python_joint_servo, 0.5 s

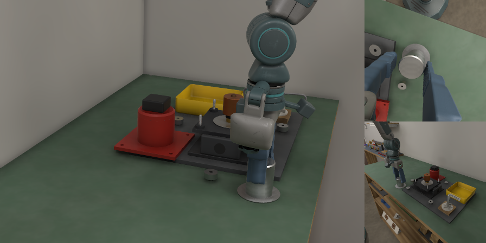R joints -35 38 116 0 26 17, 428 276 49, 0 0 -100, -29 96 0, 62. Torso joints 256. Camera 40 1086 488, 53 -77 -36, -82 -58 4
arm.servo_j([-0.605, 0.660, 2.027, 0.008, 0.451, 0.300])
arm.gripper.move(0.062)
torso.move(0.256)

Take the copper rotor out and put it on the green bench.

arm.servo_j([-0.605, 0.600, 2.030, 0.008, 0.508, 0.301])
